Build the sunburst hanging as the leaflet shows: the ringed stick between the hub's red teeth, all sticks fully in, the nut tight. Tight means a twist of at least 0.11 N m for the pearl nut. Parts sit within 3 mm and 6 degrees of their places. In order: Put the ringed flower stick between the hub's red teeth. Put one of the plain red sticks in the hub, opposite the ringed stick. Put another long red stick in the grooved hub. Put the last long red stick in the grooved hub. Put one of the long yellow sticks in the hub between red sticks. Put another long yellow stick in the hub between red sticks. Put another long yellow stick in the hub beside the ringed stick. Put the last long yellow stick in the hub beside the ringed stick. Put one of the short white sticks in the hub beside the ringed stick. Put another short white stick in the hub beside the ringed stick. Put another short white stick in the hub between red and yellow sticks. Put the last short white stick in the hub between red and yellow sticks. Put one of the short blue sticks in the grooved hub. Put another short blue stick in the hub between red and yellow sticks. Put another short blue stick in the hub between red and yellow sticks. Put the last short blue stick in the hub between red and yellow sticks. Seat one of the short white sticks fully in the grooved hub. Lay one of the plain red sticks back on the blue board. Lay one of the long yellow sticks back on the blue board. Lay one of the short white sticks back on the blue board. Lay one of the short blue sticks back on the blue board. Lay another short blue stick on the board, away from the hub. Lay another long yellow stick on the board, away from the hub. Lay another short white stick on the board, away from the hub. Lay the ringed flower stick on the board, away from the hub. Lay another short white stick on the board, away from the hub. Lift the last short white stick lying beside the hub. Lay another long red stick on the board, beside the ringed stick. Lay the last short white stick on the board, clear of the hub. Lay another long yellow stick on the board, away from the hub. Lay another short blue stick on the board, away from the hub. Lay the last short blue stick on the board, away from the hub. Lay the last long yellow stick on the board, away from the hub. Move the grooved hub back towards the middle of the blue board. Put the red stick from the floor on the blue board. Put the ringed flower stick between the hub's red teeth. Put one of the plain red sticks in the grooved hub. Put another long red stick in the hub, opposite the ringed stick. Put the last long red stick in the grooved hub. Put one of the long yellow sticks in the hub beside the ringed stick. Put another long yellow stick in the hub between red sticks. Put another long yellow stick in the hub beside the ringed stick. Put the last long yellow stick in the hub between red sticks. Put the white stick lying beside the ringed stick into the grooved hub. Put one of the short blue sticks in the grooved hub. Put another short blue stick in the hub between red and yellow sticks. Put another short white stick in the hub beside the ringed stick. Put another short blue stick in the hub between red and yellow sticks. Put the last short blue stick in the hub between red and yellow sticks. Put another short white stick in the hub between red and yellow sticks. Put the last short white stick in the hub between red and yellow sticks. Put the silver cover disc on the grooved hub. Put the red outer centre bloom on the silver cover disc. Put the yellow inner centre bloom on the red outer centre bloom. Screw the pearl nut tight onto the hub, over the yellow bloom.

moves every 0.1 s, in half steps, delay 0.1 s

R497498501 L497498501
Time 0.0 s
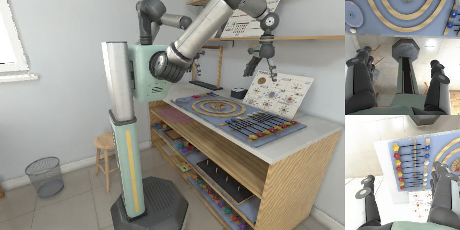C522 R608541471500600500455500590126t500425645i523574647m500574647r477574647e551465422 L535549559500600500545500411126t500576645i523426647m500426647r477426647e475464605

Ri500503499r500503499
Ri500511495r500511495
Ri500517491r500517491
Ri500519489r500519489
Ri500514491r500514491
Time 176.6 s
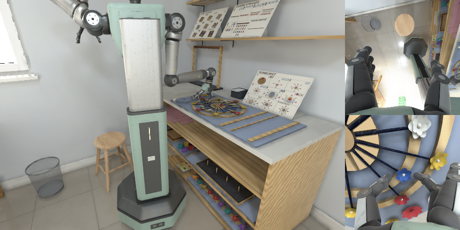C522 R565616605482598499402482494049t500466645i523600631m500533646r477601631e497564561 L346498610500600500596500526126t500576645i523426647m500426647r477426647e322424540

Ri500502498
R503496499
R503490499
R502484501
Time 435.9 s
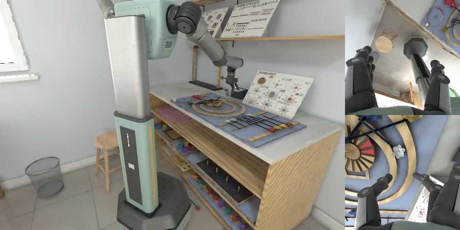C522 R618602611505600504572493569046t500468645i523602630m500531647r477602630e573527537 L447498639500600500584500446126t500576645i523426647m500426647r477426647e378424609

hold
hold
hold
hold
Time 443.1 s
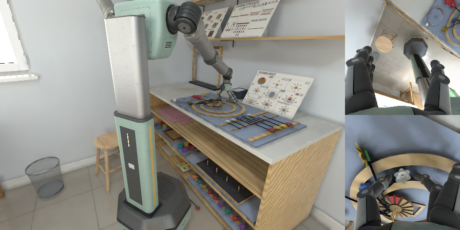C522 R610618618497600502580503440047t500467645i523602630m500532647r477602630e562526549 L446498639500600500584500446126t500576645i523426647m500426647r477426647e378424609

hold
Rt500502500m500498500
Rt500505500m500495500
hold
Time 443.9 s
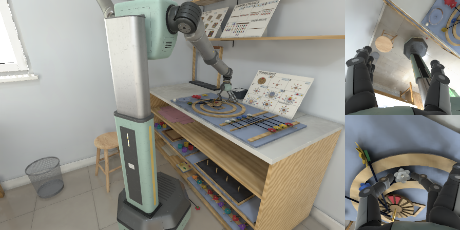C522 R610618618497600502580503440035t500472645i523602630m500526647r477602630e562526549 L446498639500600500584500446126t500576645i523426647m500426647r477426647e378424609

Rt500503500m500495499
Rt500505499i500497503m500493498r500496503
Ri500494505r500494505
Rt500505499i500494505r500494505
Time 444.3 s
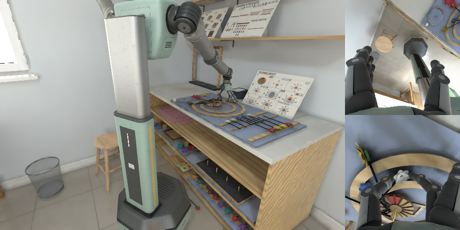C522 R610618618497600502580503440027t500476645i523600632m500521646r477599632e562526549 L446498639500600500584500446126t500576645i523426647m500426647r477426647e378424609

Ri500495504m500495499r500494505
Ri500495504r500494505
Ri500495504m500495499r500495504
Rr500497502
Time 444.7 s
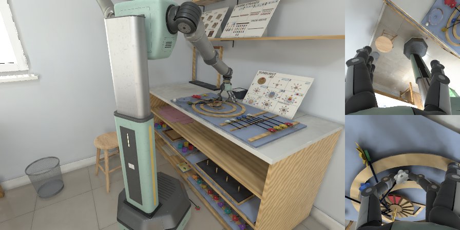C522 R610618618497600502580503440026t500477645i523595636m500520646r477594637e562526549 L446498639500600500584500446126t500576645i523426647m500426647r477426647e378424609

Ri500499500r500501499
hold
hold
hold
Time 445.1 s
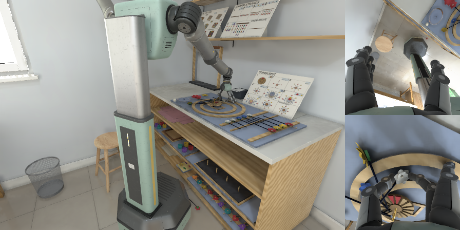C522 R610618618497600502580503440025t500477645i523591639m500520646r477590639e562526549 L446498639500600500584500446126t500576645i523426647m500426647r477426647e378424609

Rt500505499
hold
hold
hold
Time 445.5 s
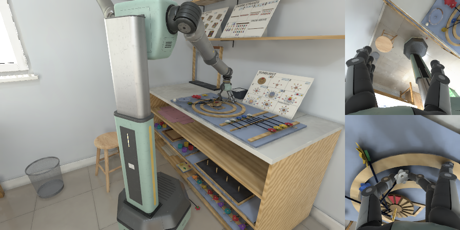C522 R610618618498600502580503440025t500477645i523590639m500520646r477590639e562526549 L446498639500600500584500446126t500576645i523426647m500426647r477426647e378424609

hold
hold
hold
hold
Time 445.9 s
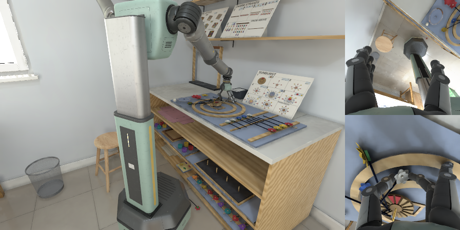C522 R610618618498600502580503440025t500477645i523590640m500520646r477590639e562526549 L446498639500600500584500446126t500576645i523426647m500426647r477426647e378424609

hold
hold
hold
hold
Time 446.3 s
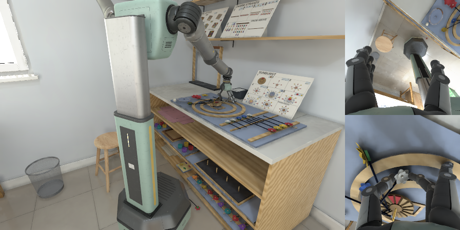C522 R610618618498600502580503440025t500477645i523590640m500520646r477590639e562526549 L446498639500600500584500446126t500576645i523426647m500426647r477426647e378424609

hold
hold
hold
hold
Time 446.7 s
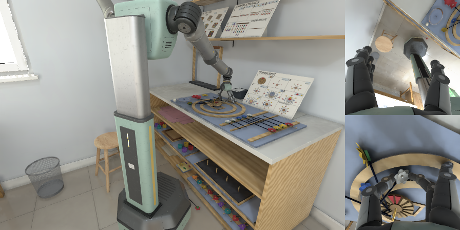C522 R610618618498600502580503440025t500477645i523590640m500520646r477590639e562526549 L446498639500600500584500446126t500576645i523426647m500426647r477426647e378424609

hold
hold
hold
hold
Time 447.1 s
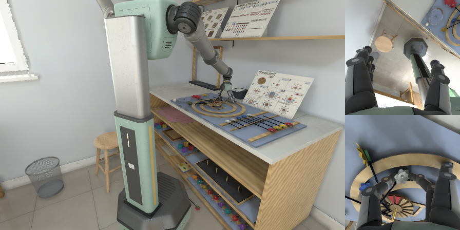C522 R610618618498600502580503440025t500477645i523590640m500520646r477590639e562526549 L446498639500600500584500446126t500576645i523426647m500426647r477426647e378424609

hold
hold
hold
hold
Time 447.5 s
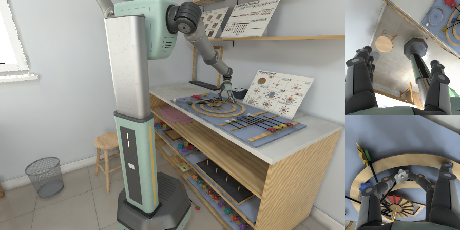C522 R610618618498600502580503440025t500477645i523590640m500520646r477590639e562526549 L446498639500600500584500446126t500576645i523426647m500426647r477426647e378424609

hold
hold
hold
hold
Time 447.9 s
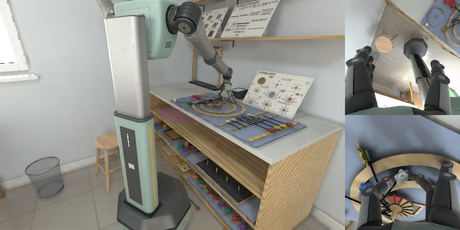C522 R610618618498600502580503440025t500477645i523590640m500520646r477590639e562526549 L446498639500600500584500446126t500576645i523426647m500426647r477426647e378424609

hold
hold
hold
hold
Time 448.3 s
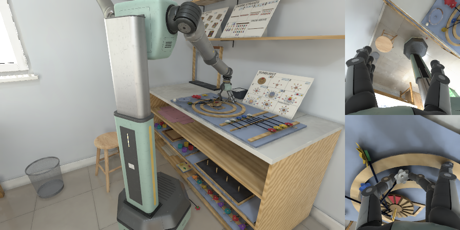C522 R610618618498600502580503440025t500477645i523590640m500520646r477590639e562526549 L446498639500600500584500446126t500576645i523426647m500426647r477426647e378424609

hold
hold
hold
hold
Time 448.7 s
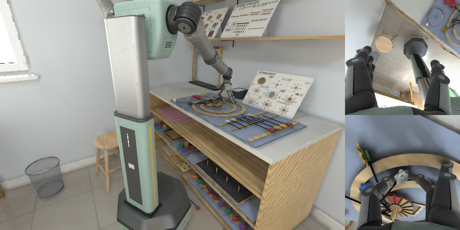C522 R610618618498600502580503440025t500477645i523590640m500520646r477590639e562526549 L446498639500600500584500446126t500576645i523426647m500426647r477426647e378424609

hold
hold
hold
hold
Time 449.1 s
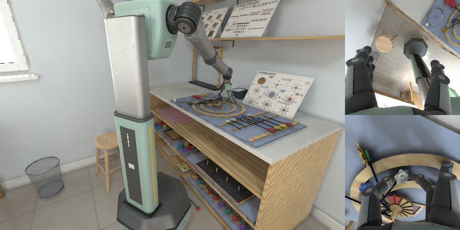C522 R610618618498600502580503440025t500477645i523590640m500520646r477590639e562526549 L446498639500600500584500446126t500576645i523426647m500426647r477426647e378424609

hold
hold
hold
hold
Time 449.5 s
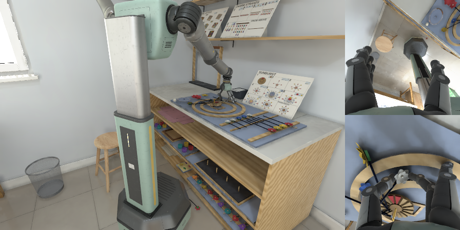C522 R610618618498600502580503440025t500477645i523590640m500520646r477590639e562526549 L446498639500600500584500446126t500576645i523426647m500426647r477426647e378424609

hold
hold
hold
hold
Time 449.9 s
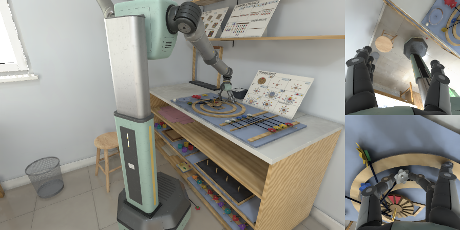C522 R610618618498600502580503440025t500477645i523590640m500520646r477590639e562526549 L446498639500600500584500446126t500576645i523426647m500426647r477426647e378424609

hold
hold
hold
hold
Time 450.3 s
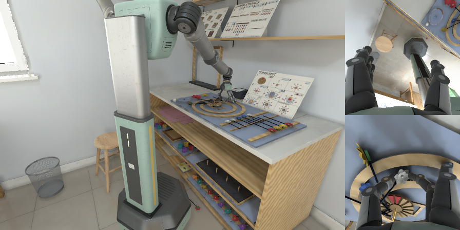C522 R610618618498600502580503440025t500477645i523590640m500520646r477590639e562526549 L446498639500600500584500446126t500576645i523426647m500426647r477426647e378424609

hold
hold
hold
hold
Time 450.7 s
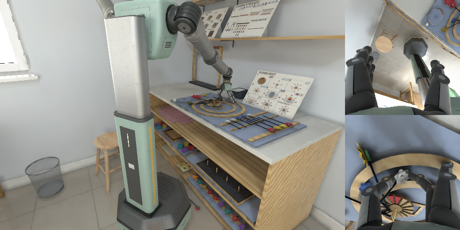C522 R610618618498600502580503440025t500477645i523590640m500520646r477590639e562526549 L446498639500600500584500446126t500576645i523426647m500426647r477426647e378424609

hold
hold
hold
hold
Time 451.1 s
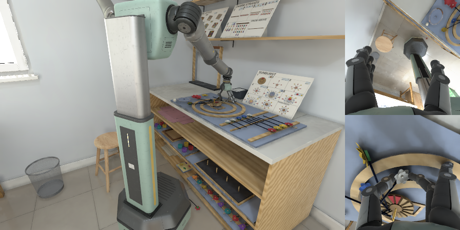C522 R610618618498600502580503440025t500477645i523590640m500520646r477590639e562526549 L446498639500600500584500446126t500576645i523426647m500426647r477426647e378424609

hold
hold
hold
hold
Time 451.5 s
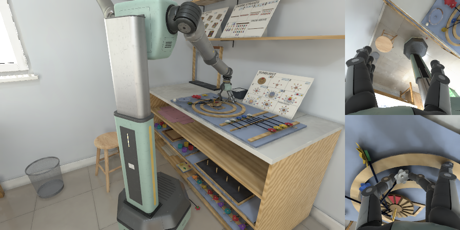C522 R610618618498600502580503440025t500477645i523590640m500520646r477590639e562526549 L446498639500600500584500446126t500576645i523426647m500426647r477426647e378424609

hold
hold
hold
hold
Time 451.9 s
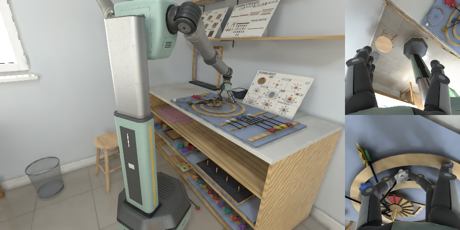C522 R610618618498600502580503440025t500477645i523590640m500520646r477590639e562526549 L446498639500600500584500446126t500576645i523426647m500426647r477426647e378424609

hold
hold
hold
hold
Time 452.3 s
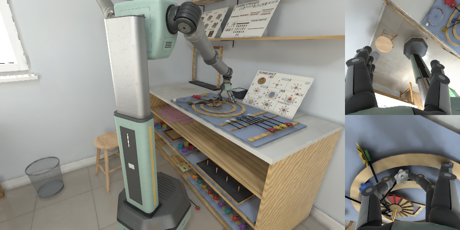C522 R610618618498600502580503440025t500477645i523590640m500520646r477590639e562526549 L446498639500600500584500446126t500576645i523426647m500426647r477426647e378424609

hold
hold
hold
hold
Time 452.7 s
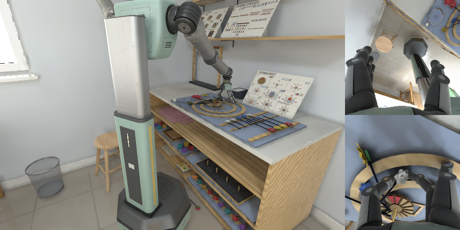C522 R610618618498600502580503440025t500477645i523590640m500520646r477590639e562526549 L446498639500600500584500446126t500576645i523426647m500426647r477426647e378424609

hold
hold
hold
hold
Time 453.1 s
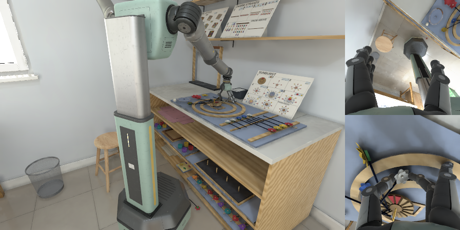C522 R610618618498600502580503440025t500477645i523590640m500520646r477590639e562526549 L446498639500600500584500446126t500576645i523426647m500426647r477426647e378424609

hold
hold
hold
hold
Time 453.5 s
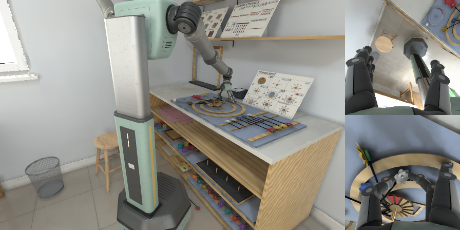C522 R610618618498600502580503440025t500477645i523590640m500520646r477590639e562526549 L446498639500600500584500446126t500576645i523426647m500426647r477426647e378424609

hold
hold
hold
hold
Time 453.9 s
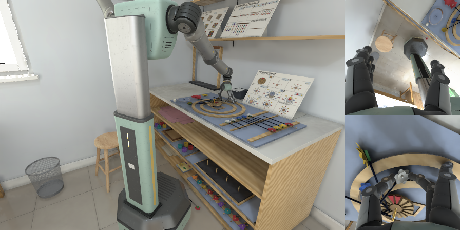C522 R610618618498600502580503440025t500477645i523590640m500520646r477590639e562526549 L446498639500600500584500446126t500576645i523426647m500426647r477426647e378424609

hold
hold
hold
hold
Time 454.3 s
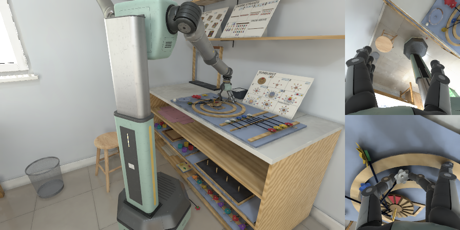C522 R610618618498600502580503440025t500477645i523590640m500520646r477590639e562526549 L446498639500600500584500446126t500576645i523426647m500426647r477426647e378424609

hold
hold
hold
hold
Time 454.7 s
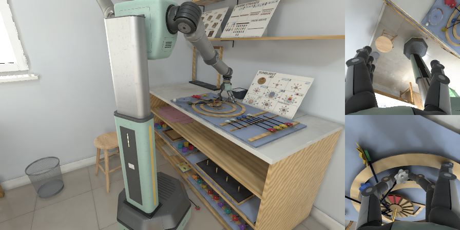C522 R610618618498600502580503440025t500477645i523590640m500520646r477590639e562526549 L446498639500600500584500446126t500576645i523426647m500426647r477426647e378424609

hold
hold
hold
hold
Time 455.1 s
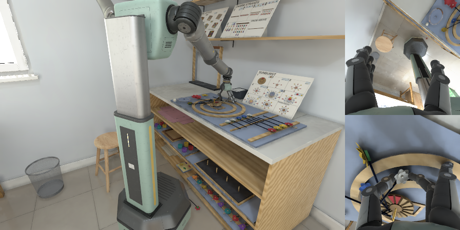C522 R610618618498600502580503440025t500477645i523590640m500520646r477590639e562526549 L446498639500600500584500446126t500576645i523426647m500426647r477426647e378424609

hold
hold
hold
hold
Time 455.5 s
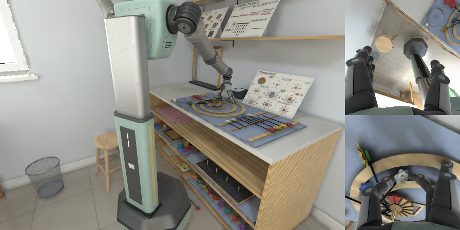C522 R610618618498600502580503440025t500477645i523590640m500520646r477590639e562526549 L446498639500600500584500446126t500576645i523426647m500426647r477426647e378424609

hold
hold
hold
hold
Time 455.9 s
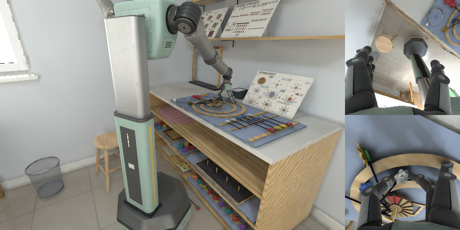C522 R610618618498600502580503440025t500477645i523590640m500520646r477590639e562526549 L446498639500600500584500446126t500576645i523426647m500426647r477426647e378424609

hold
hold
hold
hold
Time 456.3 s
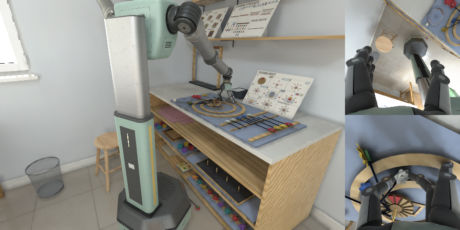C522 R610618618498600502580503440025t500477645i523590640m500520646r477590639e562526549 L446498639500600500584500446126t500576645i523426647m500426647r477426647e378424609

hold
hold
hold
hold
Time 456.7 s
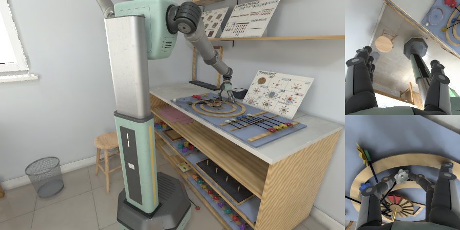C522 R610618618498600502580503440025t500477645i523590640m500520646r477590639e562526549 L446498639500600500584500446126t500576645i523426647m500426647r477426647e378424609

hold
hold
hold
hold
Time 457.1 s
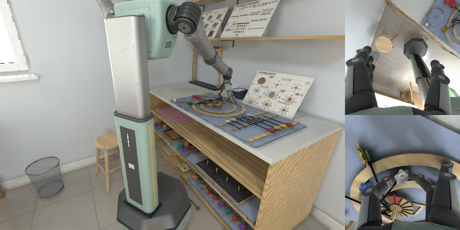C522 R610618618498600502580503440025t500477645i523590640m500520646r477590639e562526549 L446498639500600500584500446126t500576645i523426647m500426647r477426647e378424609

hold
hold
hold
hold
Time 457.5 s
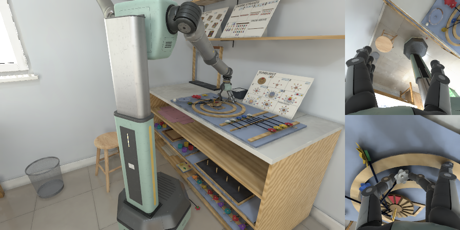C522 R610618618498600502580503440025t500477645i523590640m500520646r477590639e562526549 L446498639500600500584500446126t500576645i523426647m500426647r477426647e378424609

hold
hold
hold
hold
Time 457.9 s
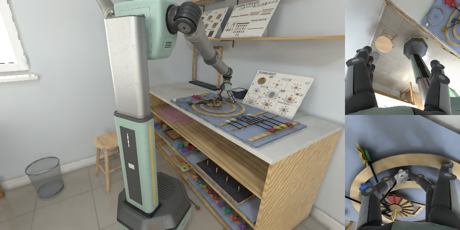C522 R610618618498600502580503440025t500477645i523590640m500520646r477590639e562526549 L446498639500600500584500446126t500576645i523426647m500426647r477426647e378424609

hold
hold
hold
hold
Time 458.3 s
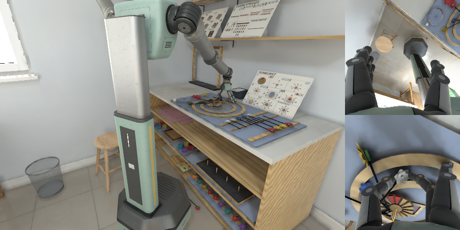C522 R610618618498600502580503440025t500477645i523590640m500520646r477590639e562526549 L446498639500600500584500446126t500576645i523426647m500426647r477426647e378424609

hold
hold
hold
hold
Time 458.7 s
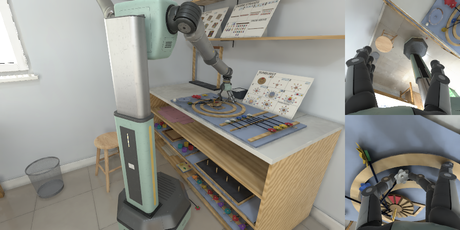C522 R610618618498600502580503440025t500477645i523590640m500520646r477590639e562526549 L446498639500600500584500446126t500576645i523426647m500426647r477426647e378424609

R499490494
R499480494
R497470495
R497462495m500495499
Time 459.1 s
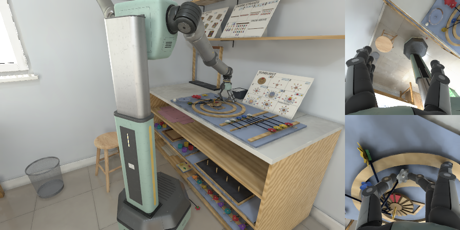C522 R610615618497600502580503440018t500481644i523589640m500516645r477590639e559530547 L447498639500600500584500446126t500576645i523426647m500426647r477426647e378424609

R502458490500496500500t500502500
R504462482499490498500t500499501i500514489m500503502r500513490
R505478484499490498500t500502501m500501502
R503492492t500503501m500499502
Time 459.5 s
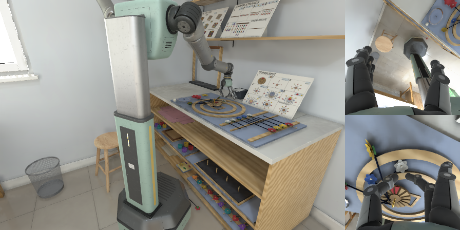C522 R611608616499600502583502444016t500481644i523593637m500515646r477594636e558536543 L446498639500600500584500446126t500576645i523426647m500426647r477426647e378424609

Rt500504500m500496500
Rt500505500m500495500
Rt500505500m500495500
Rt500505500m500495500
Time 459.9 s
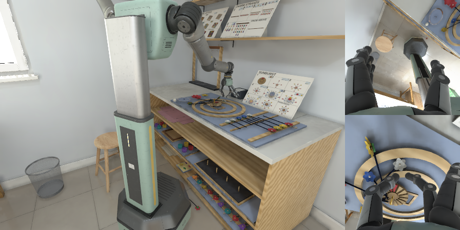C522 R611608616498600501583502444008t500486645i523601631m500512647r477601631e558535543 L447498639500600500584500446126t500576645i523426647m500426647r477426647e378424609

Rt500505500m500495500
Rt500505500m500495500
Rt500505500m500495500
Rt500501500m500499500
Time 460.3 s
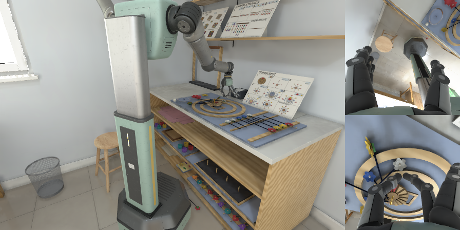C522 R611608616498600501583502444000t500491645i523601631m500507647r477601631e558535543 L446498639500600500584500446126t500576645i523426647m500426647r477426647e378424609

Rt500504498i500500499m500493497r500500499
Rt500504498i500498502r500498502
Ri500497503r500497503
Ri500498502r500498502
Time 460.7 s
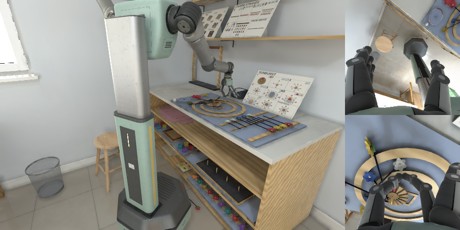C522 R611608616498600501583502444000t500492645i523598633m500506647r477598633e558535543 L446498639500600500584500446126t500576645i523426647m500426647r477426647e378424609

Ri500498501
Rr500499501
Rr500499501
Rt500503499m500495498
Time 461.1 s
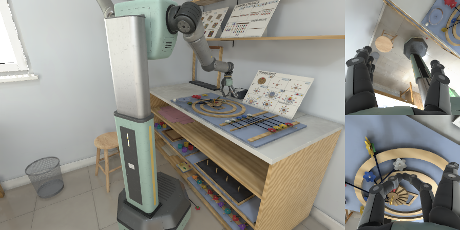C522 R611608616498600501583502444000t500492645i523593637m500506647r477596635e558535543 L446498639500600500584500446126t500576645i523426647m500426647r477426647e378424609

hold
Ri500504497
Rt500502499
hold
